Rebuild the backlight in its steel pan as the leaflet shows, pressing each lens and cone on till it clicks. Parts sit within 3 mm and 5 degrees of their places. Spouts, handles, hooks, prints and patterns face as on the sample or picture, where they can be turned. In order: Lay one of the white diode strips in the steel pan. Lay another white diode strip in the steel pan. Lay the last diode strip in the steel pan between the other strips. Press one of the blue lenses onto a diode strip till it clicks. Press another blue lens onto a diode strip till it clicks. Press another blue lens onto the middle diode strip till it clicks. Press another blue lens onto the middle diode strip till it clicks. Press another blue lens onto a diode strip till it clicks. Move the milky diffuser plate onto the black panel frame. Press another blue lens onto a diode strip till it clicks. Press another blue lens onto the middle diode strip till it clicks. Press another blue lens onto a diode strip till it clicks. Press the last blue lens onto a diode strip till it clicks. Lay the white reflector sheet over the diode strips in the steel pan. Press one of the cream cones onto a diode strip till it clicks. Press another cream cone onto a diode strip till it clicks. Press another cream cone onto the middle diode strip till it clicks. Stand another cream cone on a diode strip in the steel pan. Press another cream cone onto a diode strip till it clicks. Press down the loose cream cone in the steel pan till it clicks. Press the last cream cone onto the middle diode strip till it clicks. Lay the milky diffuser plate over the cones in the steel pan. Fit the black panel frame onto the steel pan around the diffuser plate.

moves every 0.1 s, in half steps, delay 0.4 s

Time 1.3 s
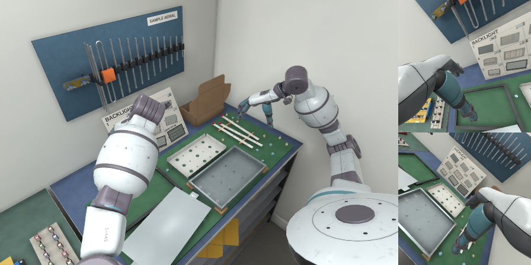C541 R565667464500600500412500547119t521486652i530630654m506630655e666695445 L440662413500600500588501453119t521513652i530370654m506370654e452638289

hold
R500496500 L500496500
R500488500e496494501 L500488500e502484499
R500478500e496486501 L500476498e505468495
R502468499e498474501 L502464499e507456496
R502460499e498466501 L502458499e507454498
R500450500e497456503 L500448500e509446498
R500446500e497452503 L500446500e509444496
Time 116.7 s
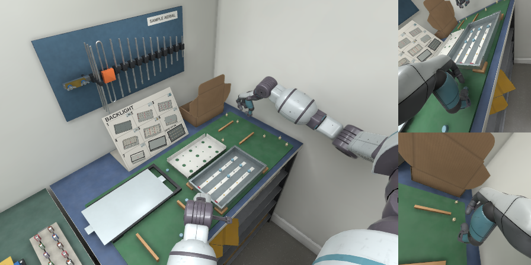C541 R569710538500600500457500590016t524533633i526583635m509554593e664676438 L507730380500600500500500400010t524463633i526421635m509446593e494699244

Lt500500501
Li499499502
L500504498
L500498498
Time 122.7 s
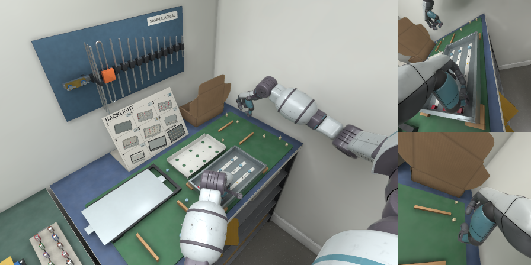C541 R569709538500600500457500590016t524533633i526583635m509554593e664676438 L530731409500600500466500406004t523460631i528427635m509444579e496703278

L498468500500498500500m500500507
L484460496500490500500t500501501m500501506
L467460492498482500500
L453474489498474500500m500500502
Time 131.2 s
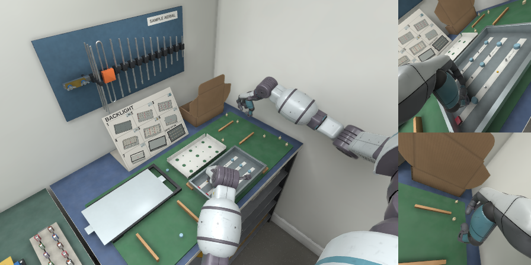C541 R569710537500600500457500590016t524533633i526583635m509554593e664676438 L521732418500600501535501406002t522459632i527429635m509444579e511711285

L498504500t501495498i501506498
L498500500t500501500i499500500
Li499499499
Lt500502499i500499499
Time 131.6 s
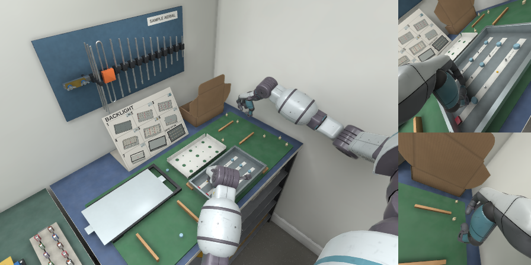C541 R569710537501600500457500590016t524533633i526583635m509554593e664676438 L521732418500600500535500406002t521458632i527429635m509444579e511712285

L500500500i500498500
Lt500503500i500497500
Lt500501500
Lt501500501i499496500m500501505
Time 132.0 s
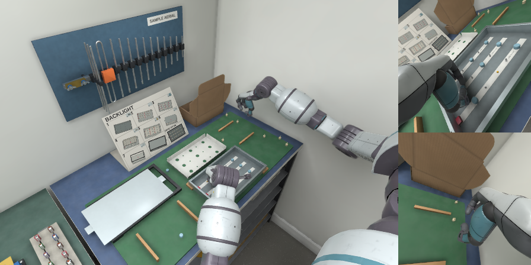C541 R569709538500600500457500590016t524533633i526583635m509554593e664676438 L521731418500600500534500406003t522459632i527428635m509444579e511712286

Lt502499501m500500507
Lt502500501m500500507
L500502498m500500507
Lm500501506
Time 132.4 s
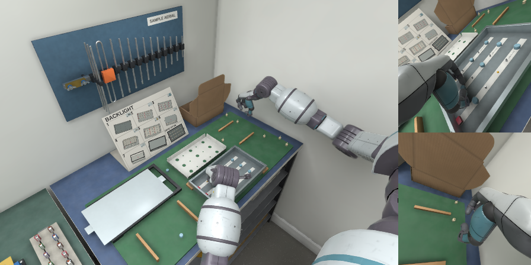C541 R569709538500600500457500590016t524533633i526583635m509554593e664676438 L521731418500600500535500406007t522461632i527425635m509444579e511712286

Lm500501505
L500502500m500500503
hold
Lm500500501
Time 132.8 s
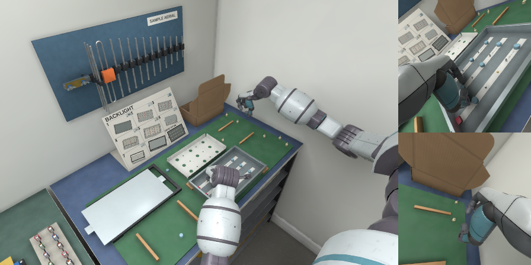C541 R569709538500600500457500590016t524533633i526583635m509554593e664676438 L521731418500600500535500406007t524461633i526422635m509445588e511712285

L500492500t501502500i500498500
L500474500
L491460487500506500500
L474456463500516500500
L458466438500524500500
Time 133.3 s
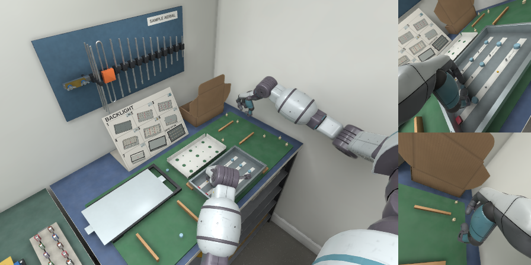C541 R569709538500600500457500590016t524533633i526583635m509554593e664676438 L521731418500600500535500406007t524461633i526422635m509445592e511712285

L445482423500530500500
L437496414500536498500
L435500412499536498500
L437500412499536498500
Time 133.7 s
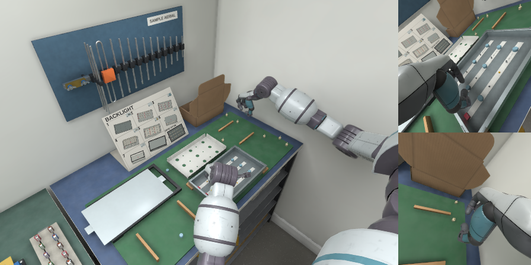C541 R569710538500600500457500590016t524533633i526583635m509554593e664676438 L518724415500600500529500404010t525463633i526421635m509446593e507709283

L437502412500536500500
L438502411500536500500
L438502411499536498500
L440504417499534498500
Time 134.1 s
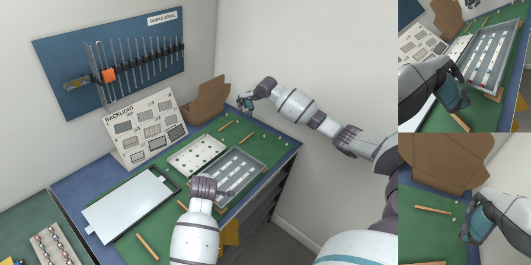C541 R569709538500600500457500590016t524533633i526583635m509554593e664676438 L506721397499600500505500400010t525463633i526421635m509446593e493701263

L442506424499532498500
L454510437499526498500
L469512457498518500500
L483512477500510500500
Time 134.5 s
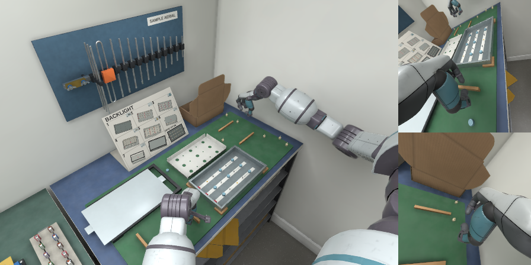C541 R569709538500600500457500590016t524533633i526583635m509554593e664676438 L493722378499600500478500403010t525463633i526421635m509446593e482688242

L494506492
hold
hold
L509516498
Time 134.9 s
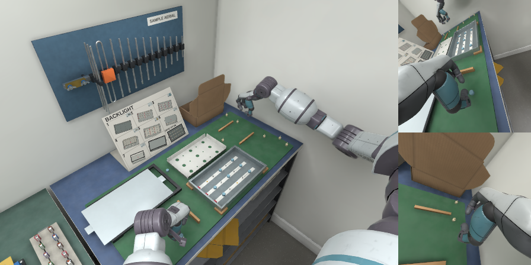C541 R569710538500600500457500590016t524533633i526583635m509554593e664676438 L483723364500600500459500409010t525463633i526421635m509446593e478678230

L516530496
L514534495
L506530499
L502530500
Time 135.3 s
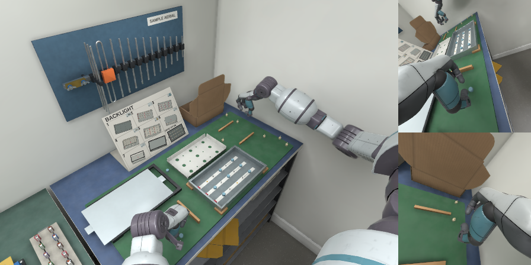C541 R569710538500600500457500590016t524533633i526583635m509554593e664676438 L483724363500600501458500409010t525463633i526421635m509446593e478678229

L500528500
L500516500
hold
Lt499500501i499500502
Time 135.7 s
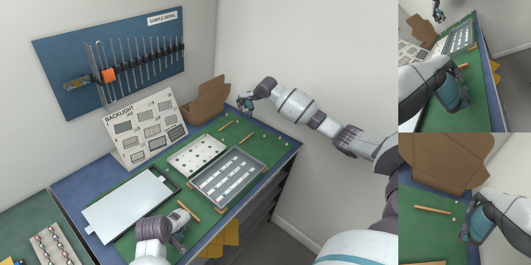C541 R569709538500600500457500590016t524533633i526583635m509554593e664676438 L485730362500600501458500409010t525463633i526421635m509446593e480680228

L500508498498500500500
hold
Lt500499501i500499502
L499508498
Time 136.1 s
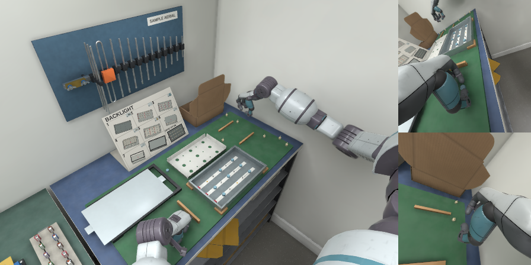C541 R569710538500600500457500590016t524533633i526583635m509554593e664676438 L485733363500600501458501409010t524463633i526421634m509446593e481681228

L499504498
L498502500i499499502
L498498500
L498496500
L498496500
Lt500498500i500503500
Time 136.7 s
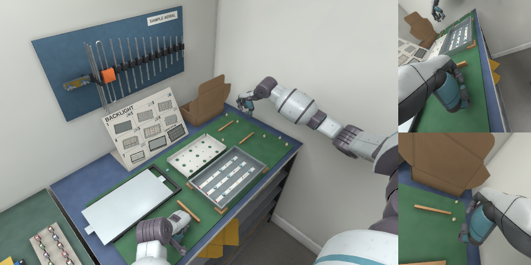C541 R569710537500600500457500590016t524533633i526583635m509554593e664676438 L485733362500600500458500409009t524463634i526421635m509446593e481681229

Lt500495499i501507499
Li501507499
Li501506499
Lt500498500i501506500
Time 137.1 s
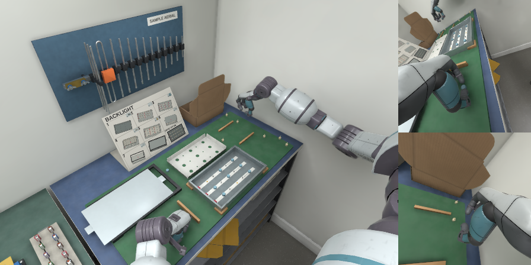C541 R569710538500600500457500590016t524533633i526583635m509554593e664676438 L485732362500600500458500409009t524463634i526420637m509446593e481681229

Lt500503500i500501499
Lt500499499i500503498m500500499
Lt500497498i500503497m500500496
L500498500t501495498i501504498
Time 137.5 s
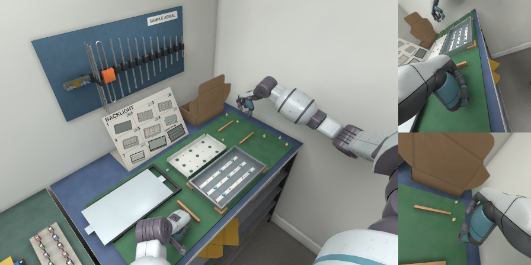C541 R569709538500600500457500590016t524533633i526583635m509554593e664676438 L485732362500600500458500409001t524458633i527427636m509446593e481681229

L500484500t501494498i501505498m500500496
L501468502i501506498m500500496
L509454521t500493497m500500496
L520450544500498500500t500492497i501507497m500500496
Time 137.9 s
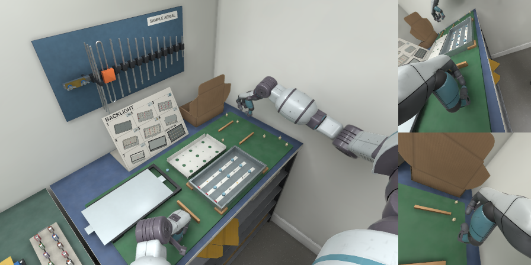C541 R569710538500600500457500590016t524533633i526583635m509554593e664676438 L485732362500600500458500409002t524459633i527429635m509446591e481681229

L530464569i502508496m500500496
L538484590500496500500t501491496i502509495m500500496
L542496599t501493497i501507496
L542498597500496500500t501494498i501506497m500499497
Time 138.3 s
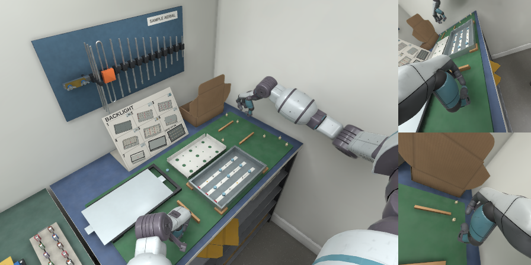C541 R569709537500600500457500590016t524533633i526583635m509554593e664676438 L486726364500600500458500409002t524459633i527429636m509446586e479680230

L542500597500496500500t501493497i501507496
L542500597502496500500t501492497i501508496
L542500597502496500500t501491496
L542500597502496500500i502509495
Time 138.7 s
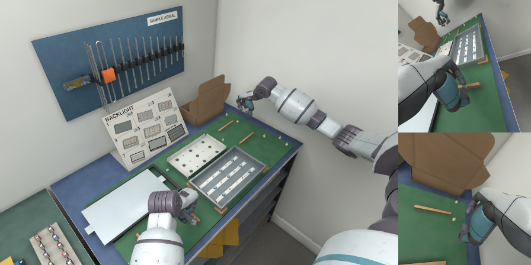C541 R569710538501600500457500590016t524533633i526583635m509554593e664676438 L493721382500600500460500408001t524459633i527429636m509445581e479686249

L543502595502496500500
L540502590501496502500
L534508578
L528516562502498500500
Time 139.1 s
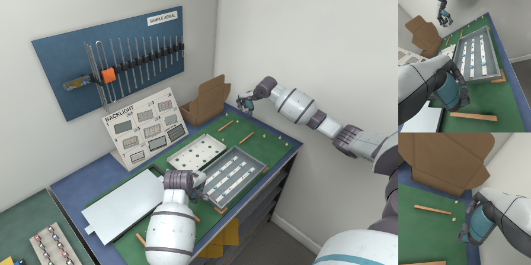C541 R569710538501600500457500590016t524533633i526583635m509554593e664676438 L502721403501600499463500407002t524459634i527429636m509444579e482692271

L516526535
L503530511
L500522500
hold
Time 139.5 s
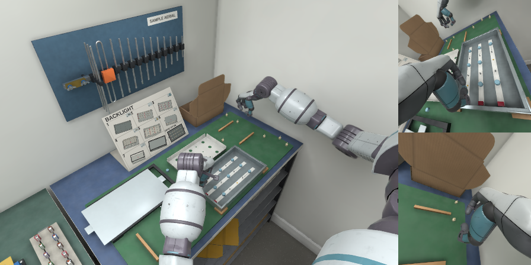C541 R569710538500600500457500590016t524533633i526583635m509554593e664676438 L510722423500600499465499406002t524459634i527429636m509444579e488694291

hold
hold
L497508497
L493514496
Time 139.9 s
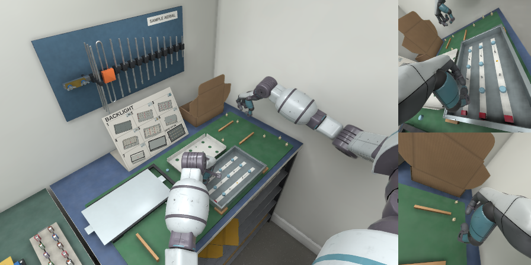C541 R569710538500600500457500590016t524533633i526583635m509554593e664676438 L512727428500600500466500406002t524459634i527429636m509444579e491695295

L495518497
L498516500
L500510500
hold
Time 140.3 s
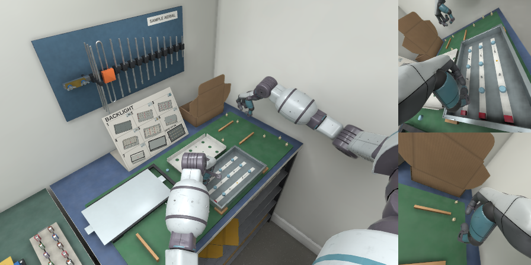C541 R569710538500600500457500590016t524533633i526583635m509554593e664676438 L512728428500600500466500406002t524459634i527429636m509444579e491695294

L500502500
hold
Lt502488494i502511494
L500504500t502482491i503517490m500500501
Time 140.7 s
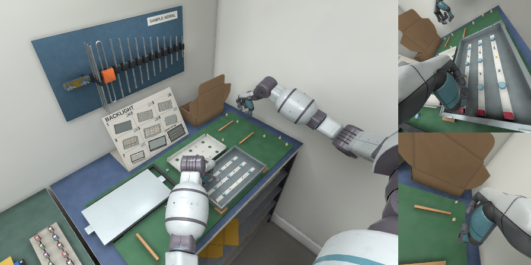C541 R569710538500600500457500590016t524533633i526583635m509554593e664676438 L511731428500600500466500406002t524459634i527429636m509444579e491696294

L500506500t503479489i504520488
L500512500t503478489m500499500
L500520500t503478488m500500499
L500526500
L500532498
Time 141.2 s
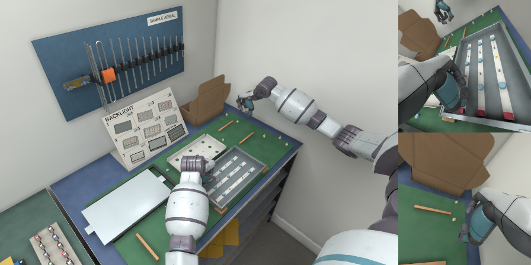C541 R569709538500600500457500590016t524533633i526583635m509554593e664676438 L511731428500600500466500406002t525459634i528429636m509444579e491696294

L500532498
hold
hold
hold
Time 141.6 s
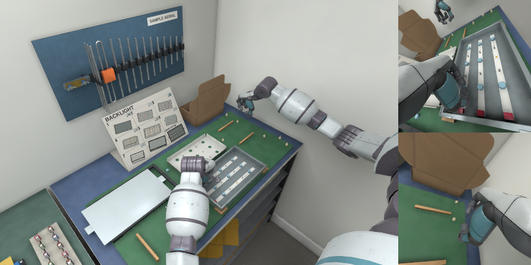C541 R569709537500600500457500590016t524533633i526583635m509554593e664676438 L511731428500600501466501406002t524459633i527429636m509444579e491696294

L500518498
L500508498t502483493i503516492
L498504500t500494498i501506498
L500500500t500501500i499500500
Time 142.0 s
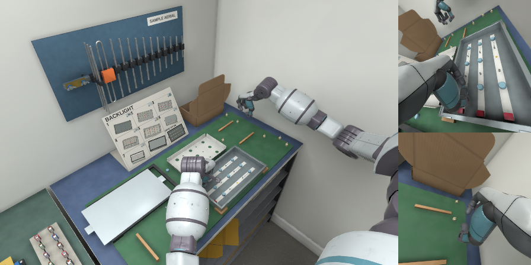C541 R569710537501600500457500590016t524533633i526583635m509554593e664676438 L511731428500600501466501406003t524459633i527429635m509444579e492696294

L500500498i499499500
Lt500502499i499498499
hold
Lt500504500i499496500m500501502
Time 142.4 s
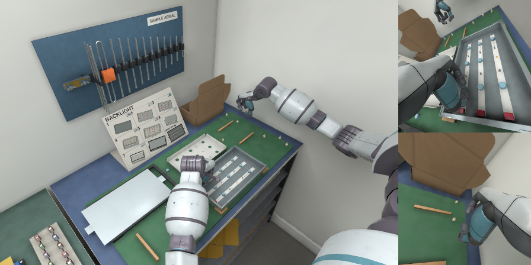C541 R569710538500600500457500590016t524533633i526583635m509554593e664676438 L511731428500600500466500406002t525459633i528430636m509444579e491696294

Lt500502500i499495500m500501507
Lt500500501m500502509
L502498500i500497500m500501509
L500482500t500500501i500497500m500500507
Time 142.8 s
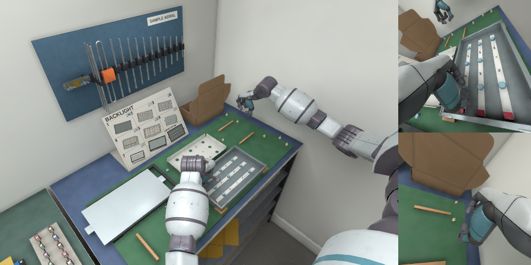C541 R569709538500600500457500590016t524533633i526583635m509554593e664676438 L511731428500600500466500406005t524461632i527428635m509444579e491696294

L496466501500498500500t500501500
L478460507500488500500
L458462512498476500500m500499501
L444476517498468500500
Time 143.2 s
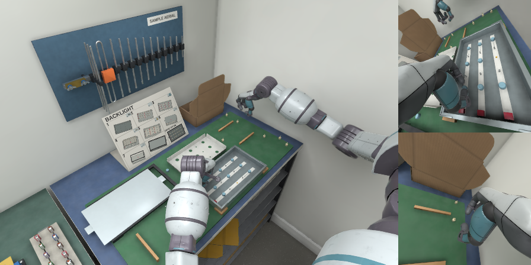C541 R569709538500600500457500590016t524533633i526583635m509554593e664676438 L511730428500600500466500406007t524462633i526422635m509447589e491696294

L438494520500464500500
L435502521500464500500
L433502521500464500500
L433502521500464502500
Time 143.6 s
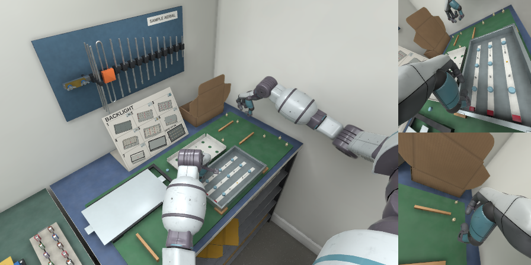C541 R569709538500600500457500590016t524533633i526583635m509554593e664676438 L505721429500600500478500402010t524463633i526421635m509446592e489694295

L434504519500464502500
L435502521501464502500
L435502521501462502500
L435502521500462502500
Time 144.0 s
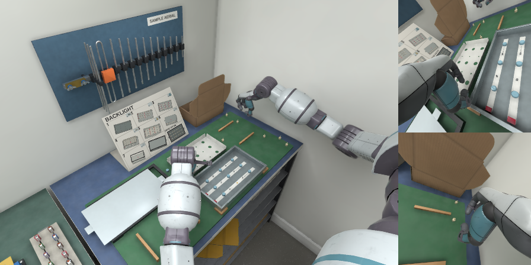C541 R569709538500600500457500590016t524533633i526583635m509554593e664676438 L491721434501600500505500400010t524463633i526421635m509445593e490694298

L435504521500464502500
L439504520500466502500
L447510516500470502500
L460512511501478502500
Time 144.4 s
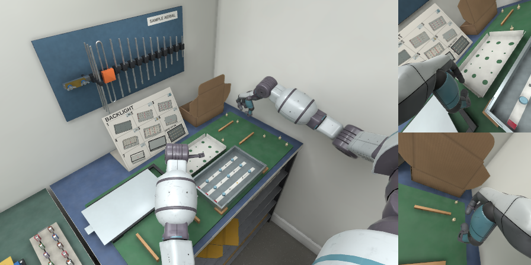C541 R569709538500600500457500590016t524533633i526583635m509554593e664676438 L476721438501600500532500405010t524463633i526421635m509445593e491693302

L474514506501486502500
L487510503
L496504501500498502500
hold
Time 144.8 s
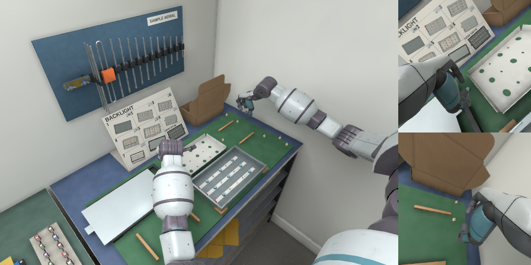C541 R569710538500600500457500590016t524533633i526583635m509554593e664676438 L464722442501600500554499416010t524463633i526420635m509445593e493692308

L502502500
L504504501
L509516504
L513528507
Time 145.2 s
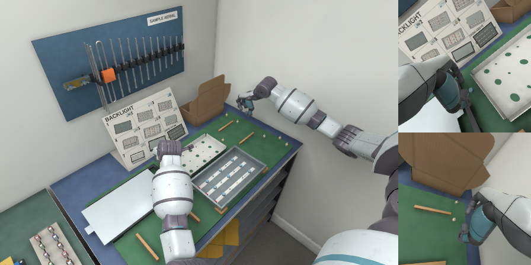C541 R569709538500600500457500590016t524533633i526583635m509554593e664676438 L461724443500600500558500418010t524463633i526420635m509445593e493692310

L511534505
L505532503
L502532500
L500526500
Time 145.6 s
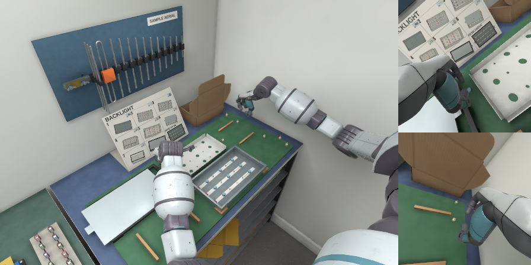C541 R569709538500600500457500590016t524533633i526583635m509554593e664676438 L462726443500600500558500418010t524463633i526420635m509445593e494692310

L499514498
L500508498
Li499500501
hold
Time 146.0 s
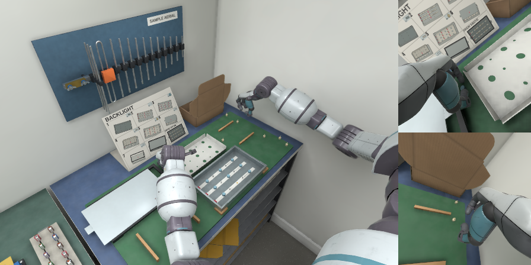C541 R569710538500600500457500590016t524533633i526583635m509554593e664676438 L464733444500600500557500418010t524463633i526421635m509445593e497694310

Li499500502
L497502497
L497496497t500499500i500500501
L495496497t500495500i500504500
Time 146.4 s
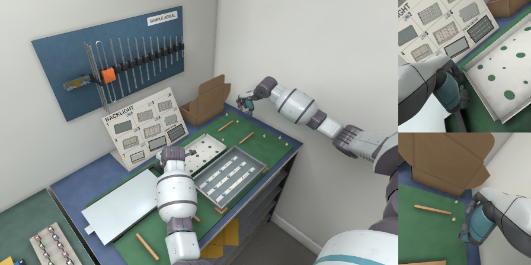C541 R569710538500600500457500590016t524533633i526583635m509554593e664676438 L464733444500600500557501418010t524463633i526421634m509445593e497695310

L497498497i501505500
Li501505500
Lt500498500i500505500
Lt500498500i500505500
Lt500502500i500501500
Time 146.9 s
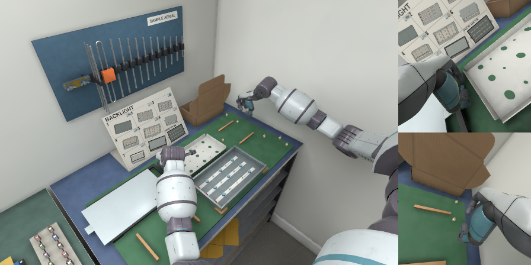C541 R569710538500600500457500590016t524533633i526583635m509554593e664676438 L463733444500600500557500418008t524462633i526422635m509445593e497695310

Lt501499498i501502498m500500499
L500498500t501498498m500500497
L500484500t500496499i500503499m500501496
L504466499t500496499i500503499m500500496
